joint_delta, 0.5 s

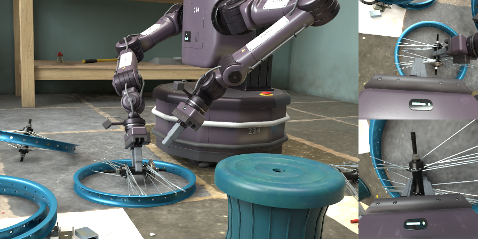R joints 63 -13 -99 56 -47 -13 -24, 417 243 48, 5 42 -91, -7 -90 -42, 25. L joints 60 106 -108 134 -5 -25 -94, 363 344 152, 61 -8 -79, -6 -100 5, 0. Torso joints 26. Camera 858 1513 456, -41 -90 -18, -91 41 4

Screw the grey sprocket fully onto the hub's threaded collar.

R502464502442458522505475 L507501495500497500500500
